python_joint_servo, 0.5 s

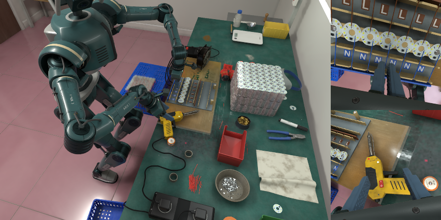R joints 78 58 -99 130 40 -55 59, 438 -138 101, 55 31 -78, 48 -87 -1, 62. L joints 83 36 -101 102 81 -76 64, 438 132 43, 1 0 -100, -7 -100 0, 6. Torso joints 339. Base. Camera 550 -822 868, -12 67 -73, 98 19 1
right.servo_j([1.368, 1.011, -1.726, 2.277, 0.695, -0.960, 1.030])
right.gripper.move(0.062)
left.servo_j([1.449, 0.625, -1.767, 1.788, 1.408, -1.331, 1.118])
left.gripper.move(0.006)
torso.move(0.339)
base.move(0.000, 0.000, 0.000)

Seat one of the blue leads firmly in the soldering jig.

left.servo_j([1.425, 0.617, -1.775, 1.770, 1.387, -1.313, 1.115])
left.gripper.move(0.008)
